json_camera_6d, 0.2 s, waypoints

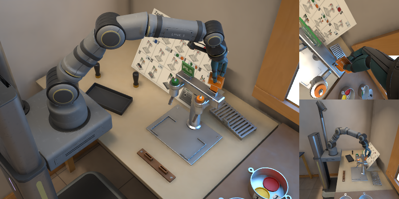R 234 -71 1295, -11 88 45, 67 -27 69, 0, tips 13 34 105, 20 46 105, 6 46 106. Base. Camera 1198, 1 -68 -73
{"arm": {"position": [0.234, -0.071, 1.295], "rotation": [-0.736, -0.381, 0.560, 0.668, -0.272, 0.693], "gripper": 0.000, "thumb": [0.013, 0.034, 0.105], "index": [0.020, 0.046, 0.105], "middle": [0.006, 0.046, 0.106]}, "base": [0.000, 0.000, 0.000]}

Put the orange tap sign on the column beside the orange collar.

{"arm": {"position": [0.231, -0.072, 1.299], "rotation": [-0.725, -0.386, 0.570, 0.687, -0.346, 0.639], "gripper": 0.000, "thumb": [0.014, 0.049, 0.100], "index": [0.019, 0.041, 0.103], "middle": [0.005, 0.038, 0.102]}, "base": [0.000, 0.000, 0.000]}
